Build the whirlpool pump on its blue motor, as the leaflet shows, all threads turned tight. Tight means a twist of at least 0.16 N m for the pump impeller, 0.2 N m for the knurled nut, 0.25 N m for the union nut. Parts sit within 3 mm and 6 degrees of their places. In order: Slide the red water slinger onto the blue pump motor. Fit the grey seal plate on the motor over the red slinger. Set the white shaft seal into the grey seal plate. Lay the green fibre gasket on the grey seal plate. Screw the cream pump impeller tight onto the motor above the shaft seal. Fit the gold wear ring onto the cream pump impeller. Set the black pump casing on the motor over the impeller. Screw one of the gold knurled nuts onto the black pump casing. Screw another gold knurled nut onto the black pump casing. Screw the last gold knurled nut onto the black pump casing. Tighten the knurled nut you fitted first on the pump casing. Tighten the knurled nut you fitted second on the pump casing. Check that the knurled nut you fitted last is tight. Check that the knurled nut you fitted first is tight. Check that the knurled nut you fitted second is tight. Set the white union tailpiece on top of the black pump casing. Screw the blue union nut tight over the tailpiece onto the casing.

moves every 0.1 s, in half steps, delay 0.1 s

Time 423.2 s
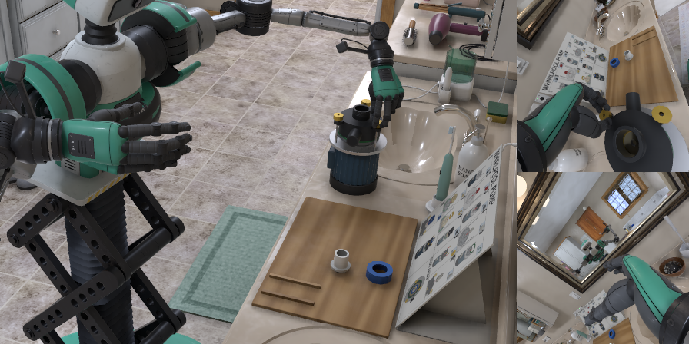C531 R472618490573504568568493427096t515488623i521606624m504606625r487607622l472604602e386693502 L588708675501600499494501600015t517467624i524439626m506436625r490457556l478458551e508654709

L501496498
hold
L501498498500506500500
L501498498502532501500
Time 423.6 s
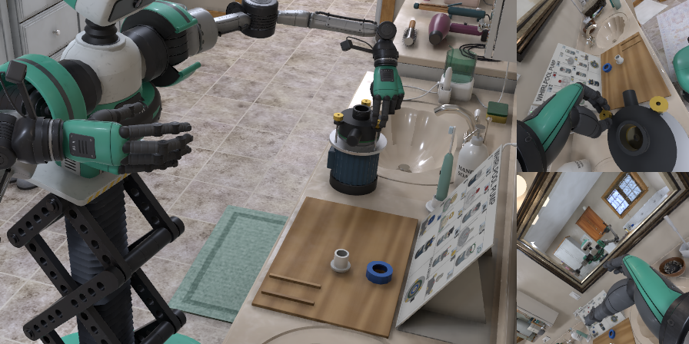C531 R472618490573504568568493427096t515488623i521606624m504606625r487607622l472604602e386693502 L588708675501600499498501600015t517467624i524439626m506436625r490457556l478458551e509654709

L503496499502558501500t497470487
L501496498500548500500
L502496496500522500500
hold
